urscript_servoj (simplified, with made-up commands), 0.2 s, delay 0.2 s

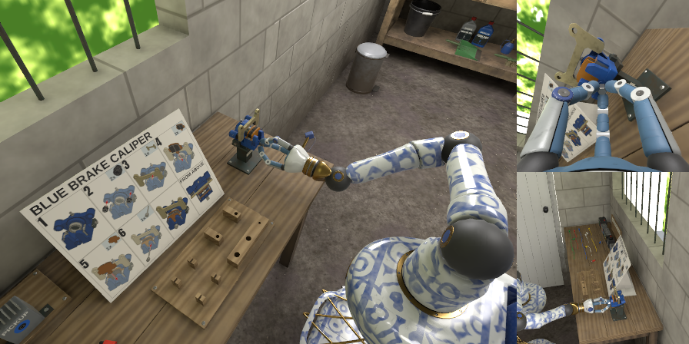R joints 87 94 62 122 -42 -44 121, 610 -169 108, 100 0 -1, -1 0 -100, 11, tips 0 -15 148, 12 6 147, -11 7 146. Torso joints 519. Base. Camera 299 450 786, 30 -58 -76, -85 -52 5
servoj([1.5214, 1.6374, 1.0797, 2.1376, -0.7323, -0.7698, 2.1044])
rq_move(235)
set_thumb([0.000, -0.015, 0.148])
set_index([0.012, 0.006, 0.147])
set_middle([-0.011, 0.007, 0.146])
set_torso([0.519])
set_base([0.000, 0.000, 0.0000])

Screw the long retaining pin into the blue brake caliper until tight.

servoj([1.4941, 1.5746, 1.0353, 2.1492, -0.7501, -0.8257, 1.9755])
rq_move(211)
set_thumb([0.000, -0.021, 0.146])
set_index([0.019, 0.010, 0.147])
set_middle([-0.018, 0.010, 0.146])
set_base([0.000, 0.000, 0.0001])
